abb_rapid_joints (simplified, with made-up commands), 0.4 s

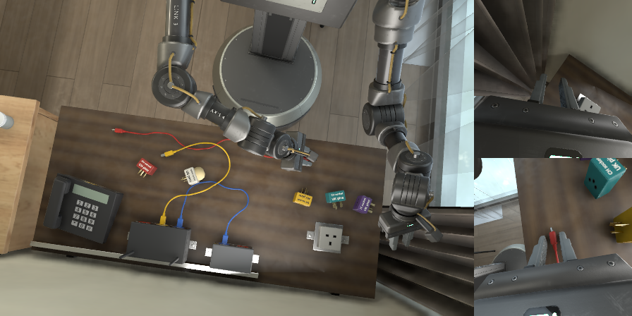R joints 77 -3 -93 77 -49 -1 -109, 483 192 819, -6 61 -79, 100 9 0, 26. L joints 40 15 11 98 -27 -100 -142, 671 456 950, 58 33 -74, 50 -87 0, 26. Torso joints 670. Base. Camera 680 12 1919, -13 -3 -99, -24 97 0
T_ROB_R: MoveAbsJ [77.1,-3.4,-92.6,77.3,-48.9,-0.6,-108.9], v10, fine, tool0;
T_ROB_R: g_MoveTo 25.8;
T_ROB_L: MoveAbsJ [40.2,15.3,11.2,97.7,-26.6,-99.8,-142.4], v10, fine, tool0;
T_ROB_L: g_MoveTo 25.8;
Set_torso [669.6];
Set_base [0.0,0.0,0.0];

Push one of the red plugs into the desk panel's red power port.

T_ROB_R: MoveAbsJ [76.9,-3.8,-92.8,76.6,-48.7,-0.6,-109.2], v10, fine, tool0;
T_ROB_R: g_MoveTo 0.0;
Set_base [0.2,0.0,0.0];
